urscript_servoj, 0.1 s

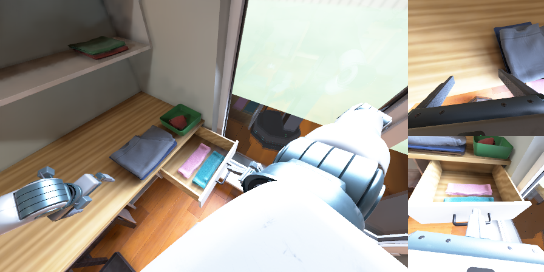R joints -18 79 -64 134 -53 -57 110, 299 -376 795, 77 10 -63, 13 -99 0, 0. L joints 80 45 -102 134 47 -83 112, 518 188 926, 40 1 -91, 26 -96 11, 128. Torso joints 773. Base. Head -38 50. Camera 115 -49 1494, 51 -39 -77, -61 -79 0
servoj([-0.3160, 1.3802, -1.1190, 2.3447, -0.9330, -0.9875, 1.9227]) # right
rq_move(255) # right
servoj([1.3942, 0.7812, -1.7847, 2.3460, 0.8205, -1.4561, 1.9482]) # left
rq_move(0) # left
set_torso([0.773])
set_base([0.000, 0.000, 0.0000])
set_head([-0.6617, 0.8717])

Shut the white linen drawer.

servoj([-0.3218, 1.2956, -1.1227, 2.2546, -1.0071, -0.9830, 1.9512]) # right
rq_move(254) # right
servoj([1.4001, 0.9444, -1.8139, 2.3884, 0.7786, -1.3730, 1.8605]) # left
set_base([0.000, 0.000, -0.0002])
